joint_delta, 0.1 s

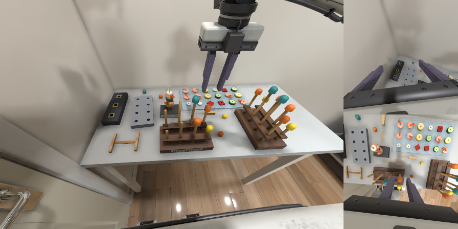R joints 115 38 -90 95 -71 103 -115, 458 -179 243, 4 -1 -100, -11 -99 0, 40. L joints 142 0 -125 38 117 -94 50, 611 155 483, 52 24 -82, 42 -91 0, 128. Torso joints 351. Camera 149 -9 460, 67 -8 -74, -11 -99 0

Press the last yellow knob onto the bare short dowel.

R482565486512453482438500
